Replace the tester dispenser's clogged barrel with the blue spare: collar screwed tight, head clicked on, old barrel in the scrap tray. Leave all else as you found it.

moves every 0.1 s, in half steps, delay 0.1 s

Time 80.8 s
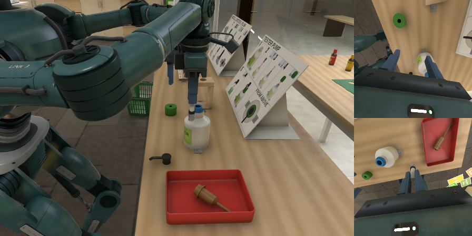C530 R511571399500600500504500400010e474532335 L501586457501600500595499470067e460535519

R523498601 L465540575501466503500
R523498601 L471554563502466501500
R520506584 L479568548502466501500
R514514558 L485580533500466500500
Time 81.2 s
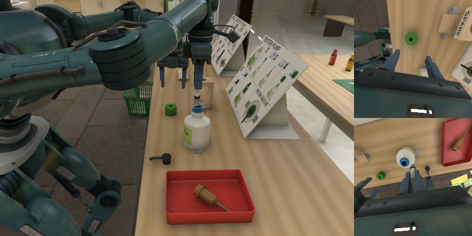C530 R515571418500600500504500400010e477531352 L495595470500600500600500492067e452539528

R508514530 L490578518500472500500
R503508509 L497562508500480500500
L501538503500488500500
L500516500
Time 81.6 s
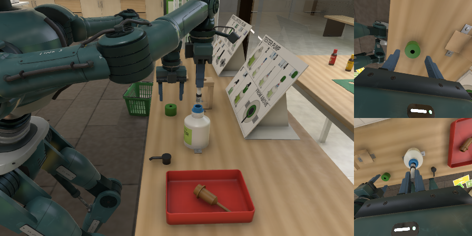C530 R517574424500600500504500400010e478532360 L494610474500600500599500512067e449547532

hold
hold
R498504499
R497508498
R498514499
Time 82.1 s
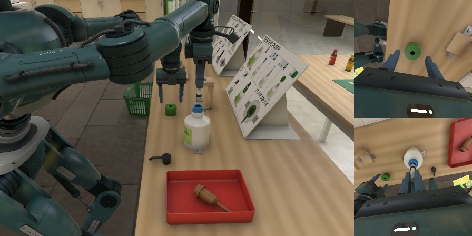C530 R516574424500600500504500400010e478532360 L494611474500600500599500512067e449547532

R500518500
R500522500
R498526499
R500528500
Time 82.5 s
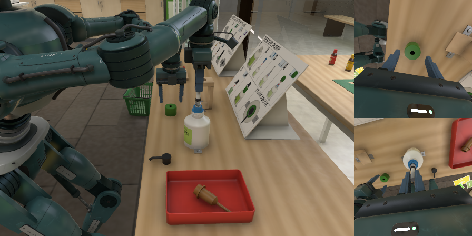C530 R516578424500600500504500400010e478535359 L494611473500600500599500512067e449547532

R500530500
R500532500
R501532498
R501526498
